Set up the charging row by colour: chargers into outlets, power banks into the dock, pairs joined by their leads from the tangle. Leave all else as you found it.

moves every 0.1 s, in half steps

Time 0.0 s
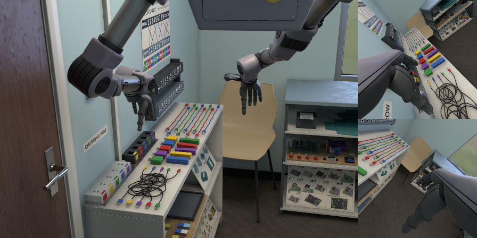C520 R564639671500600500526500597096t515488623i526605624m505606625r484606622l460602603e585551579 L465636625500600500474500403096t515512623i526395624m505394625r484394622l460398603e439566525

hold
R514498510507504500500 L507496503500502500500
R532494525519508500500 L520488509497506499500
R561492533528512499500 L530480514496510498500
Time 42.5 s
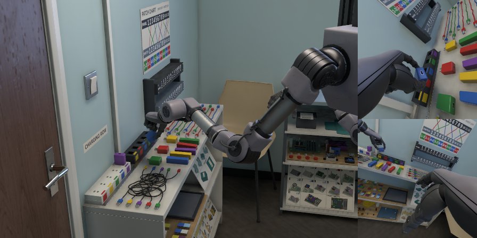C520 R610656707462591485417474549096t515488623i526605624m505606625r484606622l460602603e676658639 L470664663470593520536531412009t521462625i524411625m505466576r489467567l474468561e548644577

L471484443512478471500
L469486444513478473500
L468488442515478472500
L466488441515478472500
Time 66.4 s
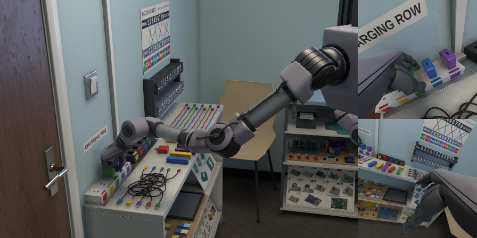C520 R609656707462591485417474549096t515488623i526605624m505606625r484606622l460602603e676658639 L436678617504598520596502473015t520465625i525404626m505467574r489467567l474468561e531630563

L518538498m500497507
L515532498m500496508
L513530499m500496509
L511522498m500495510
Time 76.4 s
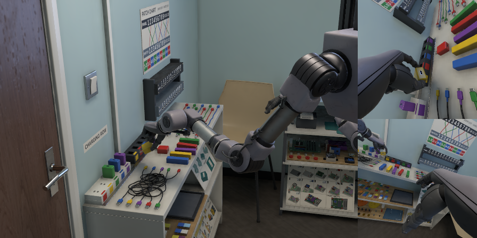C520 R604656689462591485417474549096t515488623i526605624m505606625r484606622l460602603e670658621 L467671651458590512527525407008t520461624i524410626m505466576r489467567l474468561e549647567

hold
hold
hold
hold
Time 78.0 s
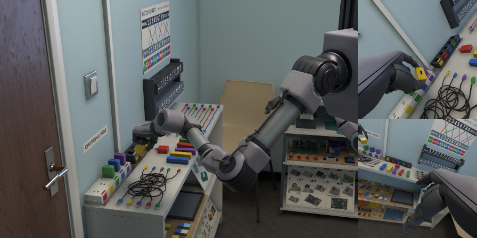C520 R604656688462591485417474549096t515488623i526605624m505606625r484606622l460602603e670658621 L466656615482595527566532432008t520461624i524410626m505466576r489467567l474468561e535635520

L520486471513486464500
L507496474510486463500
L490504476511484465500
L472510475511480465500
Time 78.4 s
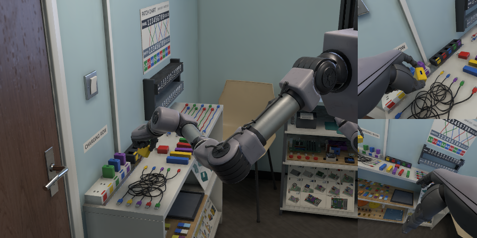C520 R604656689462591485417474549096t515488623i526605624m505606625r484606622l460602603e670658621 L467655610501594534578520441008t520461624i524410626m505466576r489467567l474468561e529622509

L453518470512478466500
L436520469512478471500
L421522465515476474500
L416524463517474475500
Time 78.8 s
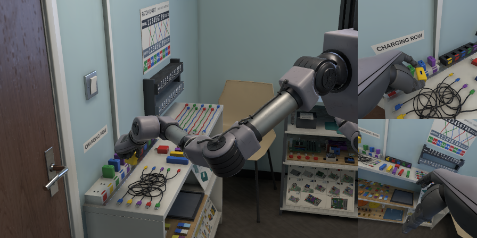C520 R604656689462591485417474549096t515488623i526605624m505606625r484606622l460602603e670658621 L455659604516588544590506456008t520461624i524410626m505466576r489467567l474468561e525618510

L417526462519474478500
L418526464521474480500
L420526467520474483500
L427526475518478487500
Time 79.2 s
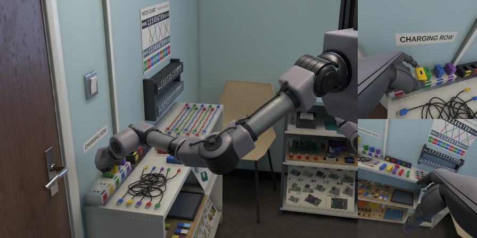C520 R604656689462591485417474549096t515488623i526605624m505606625r484606622l460602603e670658621 L438664597519578560596497474008t520461624i524410626m505466576r489467567l474468561e523620518

L441532490511486491500
L461532506506494494500
L483520511
L494508506
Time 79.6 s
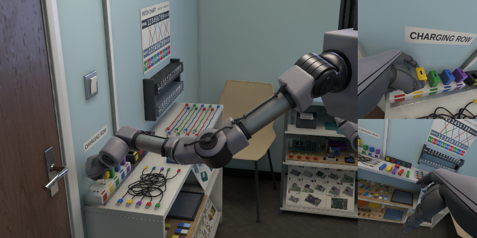C520 R604656689462591485417474549096t515488623i526605624m505606625r484606622l460602603e670658621 L430670597519573566598493479008t520461624i524410626m505466576r489467567l474468561e520622531

hold
hold
L500504500498500504500
L497510499
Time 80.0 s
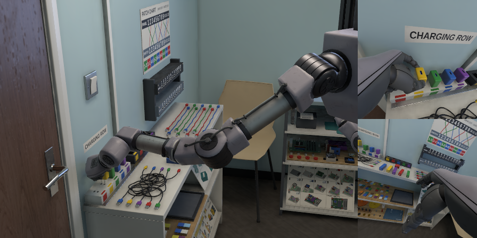C520 R604656689462591485417474549096t515488623i526605624m505606625r484606622l460602603e670658621 L429670597518574565598494479008t520461624i524410626m505466576r489467567l474468561e521623531

L499512498498502501500
L500508500498502501500
L498504501
L498506501
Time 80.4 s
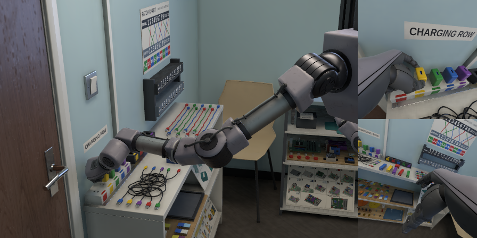C520 R604656689462591485417474549096t515488623i526605624m505606625r484606622l460602603e670658621 L429672597518575564598494479008t520461624i524410626m505466576r489467567l474468561e521623532

L498506501
L500506500
L500508500
L502510499
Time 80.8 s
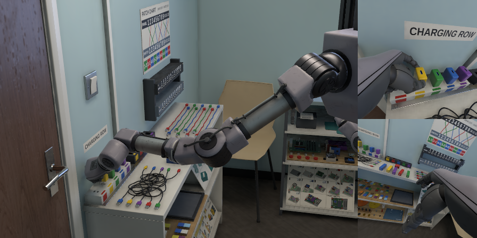C520 R603656689462591485417474549096t515488623i526605624m505606625r484606622l460602603e670658621 L428672597518574564598495479008t521461624i524410626m505466576r489467567l474468561e520623533

L502510499
hold
hold
hold
L503502498
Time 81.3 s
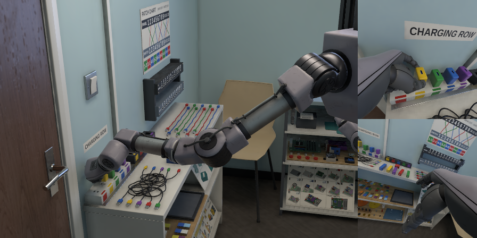C520 R603656689462591485417474549096t515488623i526605624m505606625r484606622l460602603e670658621 L428672597518574565598495479008t522461624i524410626m505466576r489467567l474468561e520623533

L503496498
L502492499
L500488500
hold
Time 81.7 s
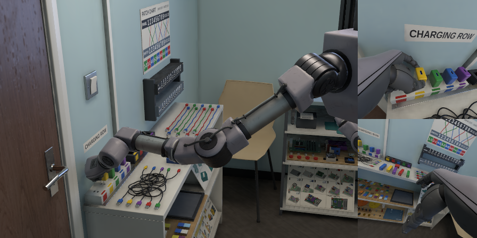C520 R604656689462591485417474549096t515488623i526605624m505606625r484606622l460602603e670658621 L429671597518575564598495479008t520461624i524410626m505466576r489467567l474468561e520623532

hold
hold
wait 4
L501500502
hold
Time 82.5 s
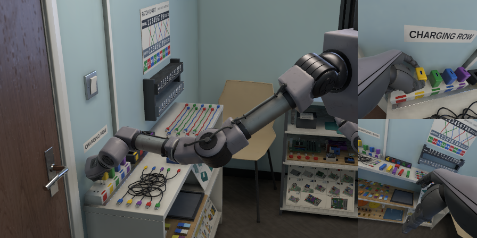C520 R604656689462591485417474549096t515488623i526605624m505606625r484606622l460602603e670658621 L429671597518575564598494479008t520461624i524410626m505466576r489467567l474468561e520623532

hold
hold
L503502501500498500500
L506504501498496501500
L503506501
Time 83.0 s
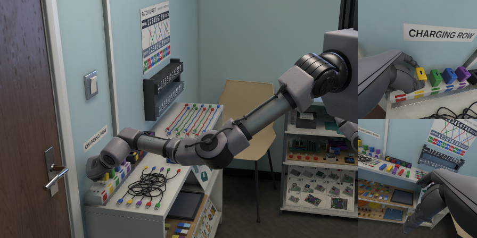C520 R604656689462591485417474549096t515488623i526605624m505606625r484606622l460602603e670658621 L429671597517575564598494480008t520461624i524410626m505466576r489467567l474468561e521623531

L500506500
L498506501
L500506500
L500506500
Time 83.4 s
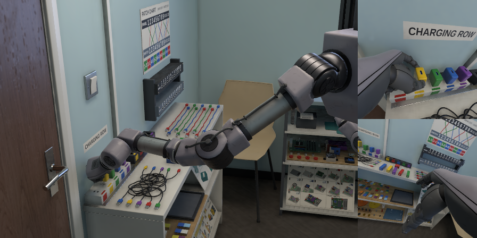C520 R604656689462591485417474549096t515488623i526605624m505606625r484606622l460602603e670658621 L429672597517575564598495480008t521461624i524410626m505466576r489467567l474468561e521624532

L499508498
L500508500
L498506501
hold
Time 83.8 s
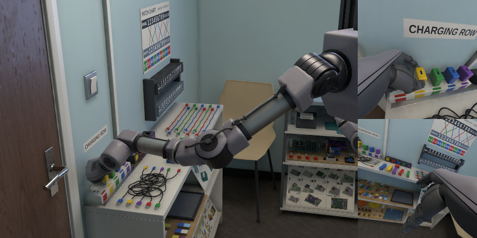C520 R604656689462591485417474549096t515488623i526605624m505606625r484606622l460602603e670658621 L429673597517575564598495480008t521461624i524410626m505466576r489467567l474468561e521624533

hold
hold
L503506501
L504512500
L504516500
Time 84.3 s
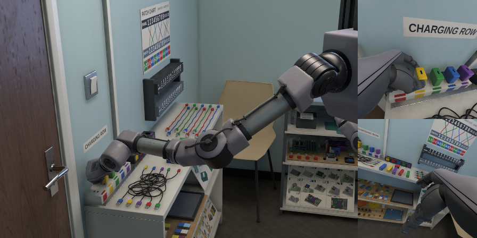C520 R603656689462591485417474549096t515488623i526605624m505606625r484606622l460602603e670658621 L429674597517575564598495480008t521461624i524410625m505466576r489467567l474468561e521624533

L504518500
L503510501
L502504499
L502502499
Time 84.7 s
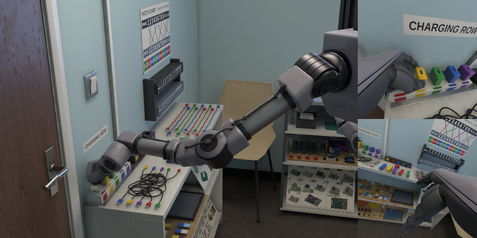C520 R603656689462591485417474549096t515488623i526605624m505606625r484606622l460602603e670658621 L429675597517575564598495480008t521461624i524410625m505466576r489467567l474468561e521624534

hold
hold
Lt499507500i501492500
Lt499510499i501490500
Lt499512498i501489499
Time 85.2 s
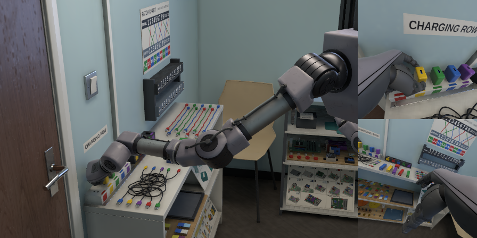C520 R604656689462591485417474549096t515488623i526605624m505606625r484606622l460602603e670658621 L429675597517575564598495480018t520467624i525404626m505466576r489467567l474468561e521624534

Lt499505500i501492498
Lt500497501i500496498
Lt501494501i500499498
Li500501499
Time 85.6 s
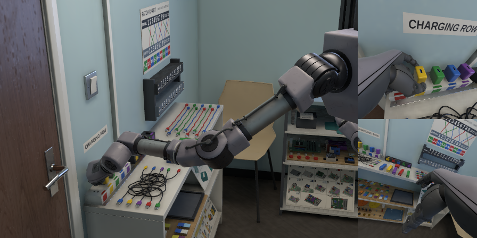C520 R604656689462591485417474549096t515488623i526605624m505606625r484606622l460602603e670658621 L429675597517575564598495480017t521467624i525405625m505466576r489467567l474468561e521624534

Li500501499
Lt500499500i500500501
Lt500499500
Li500500502
Li500498501
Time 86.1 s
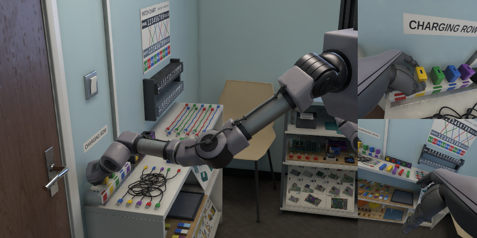C520 R604656689462591485417474549096t515488623i526605624m505606625r484606622l460602603e670658621 L429675597517575564598495480015t521465624i525405626m505466576r489467567l474468561e521624534

L501500502497500499500i500499500
L504498507486502504500
L507494515475506509500t500500501i500500499
L507494519467506511500
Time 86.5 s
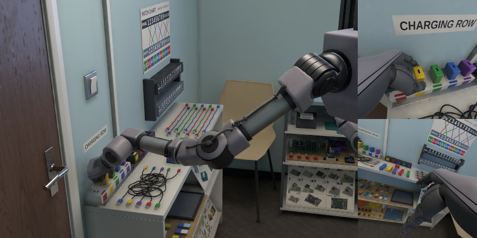C520 R604656689462591485417474549096t515488623i526605624m505606625r484606622l460602603e670658621 L430675599515583553598496478015t521465625i525404626m505466576r489467567l474468561e522626535

L506494517467506511500
L506494517467506511500
L508494516468506513500
L509496518468506513500i500501500
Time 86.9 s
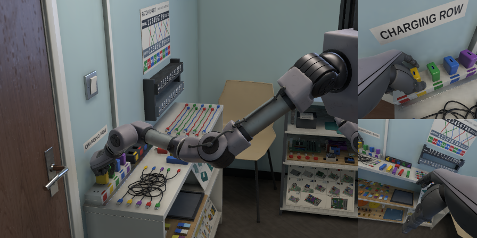C520 R604656689462591485417474549096t515488623i526605624m505606625r484606622l460602603e670658621 L431674601510593534597498476015t521465625i525404625m505466576r489467567l474468561e524628542

L509498518469504510500
L509504511480502506500i500501500
L508512502492502503500
L507516496
